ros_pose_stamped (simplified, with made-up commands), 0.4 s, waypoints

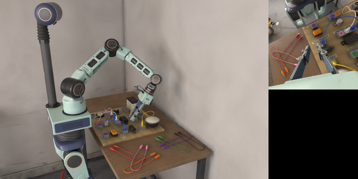R 373 -83 151, -55 10 -83, 21 98 -2, 28. Base. Camera -218 -1410 873, 39 85 -35, 91 -42 -1
pose: {position: {x: 0.3735, y: -0.0835, z: 0.1511}, orientation: {x: -0.102, y: -0.952, z: -0.021, w: 0.289}}
gripper: {position: 0.0278}
base: {forward: 0.0000, left: 0.0000, turn_left: 0.000}

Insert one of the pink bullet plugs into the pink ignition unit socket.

pose: {position: {x: 0.3699, y: -0.1309, z: 0.1562}, orientation: {x: 0.033, y: -0.993, z: 0.009, w: 0.114}}
base: {forward: 0.0000, left: 0.0001, turn_left: 0.000}
